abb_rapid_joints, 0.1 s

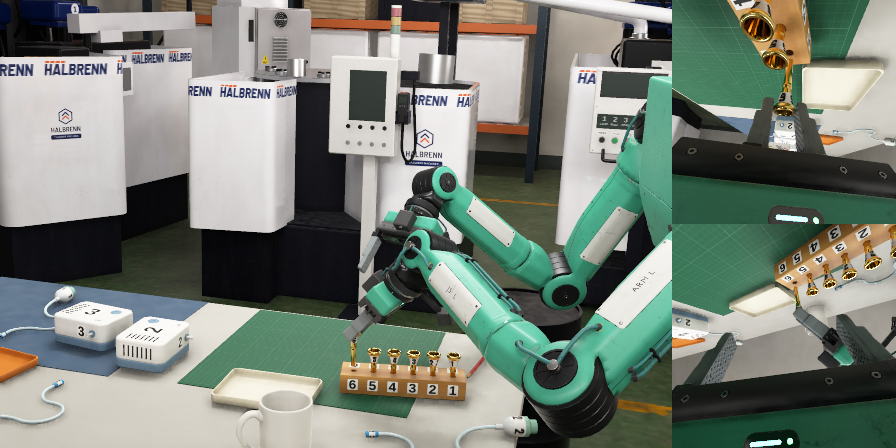R joints 23 16 -14 112 51 -88 -27, 593 -111 182, 37 62 -69, -86 51 0, 110. L joints 43 23 -58 103 24 -73 40, 642 28 113, 59 -25 -76, 39 92 -1, 23. Torso joints 752. Base. Camera 528 1440 647, 11 -97 -24, -99 -12 3
T_ROB_R: MoveAbsJ [22.5,16.2,-14.1,112.5,50.7,-88.1,-26.9], vmax, fine, tool0;
T_ROB_R: g_MoveTo 110.0;
T_ROB_L: MoveAbsJ [42.6,23.2,-58.3,103.0,24.0,-73.1,39.6], vmax, fine, tool0;
T_ROB_L: g_MoveTo 23.4;
Set_torso [752.0];
Set_base [0.0,0.0,0.0];

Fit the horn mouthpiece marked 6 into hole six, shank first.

T_ROB_L: MoveAbsJ [42.2,23.1,-58.6,102.8,23.5,-72.6,39.8], vmax, fine, tool0;
T_ROB_L: g_MoveTo 0.1;
Set_base [0.0,-0.2,0.0];
